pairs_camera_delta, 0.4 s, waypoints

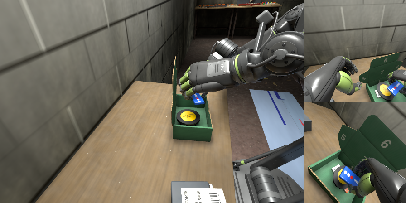R 196 -23 752, 6 83 56, -99 10 -4, 37, tips 16 20 124, 21 72 125, 4 71 125, -12 67 121, -28 69 109. L 128 -42 474, 3 34 94, 98 16 -9, 30, tips 15 -24 124, 21 -69 125, 4 -70 125, -12 -71 122, -27 -72 109. Base. Camera 1356, -6 -82 -56

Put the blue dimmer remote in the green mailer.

R: position x=-4 y=+8 z=-11 rotation rx=-0.1 ry=+0.2 rz=+0.3 grip=-15 thumb thumb_x=+1 thumb_y=+20 thumb_z=-5 index index_x=+0 index_y=-13 index_z=-3 middle middle_x=+0 middle_y=-6 middle_z=-2 ring ring_x=+0 ring_y=+0 ring_z=+0 little little_x=+0 little_y=+0 little_z=+0 | L: position x=+0 y=-1 z=+0 grip=+1 thumb thumb_x=+0 thumb_y=+0 thumb_z=+0 index index_x=+0 index_y=+0 index_z=+0 middle middle_x=+0 middle_y=+1 middle_z=+0 ring ring_x=+0 ring_y=+0 ring_z=+0 little little_x=+0 little_y=+0 little_z=+0 | base forward=+0 left=+0 turn_left=+0.0
